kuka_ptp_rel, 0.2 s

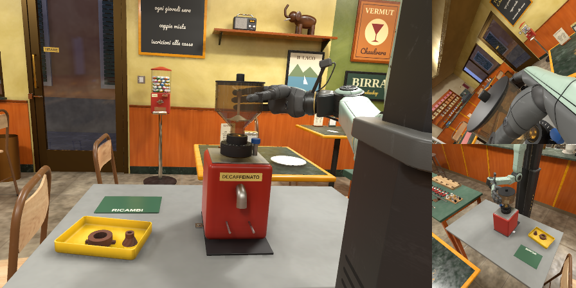R joints 3 -5 108 82 -75 12, 473 237 384, -30 95 -9, 95 30 0, 115, tips 18 -17 146, 27 132 146, 5 130 148, -17 129 144. Torso joints 775. Camera -325 216 418, 97 11 -21, 12 -99 5

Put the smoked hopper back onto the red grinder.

PTP_REL {A1 -0.03, A2 -0.04, A3 -0.59, A4 0.16, A5 0.11, A6 -0.64}
GRIP(113.8)
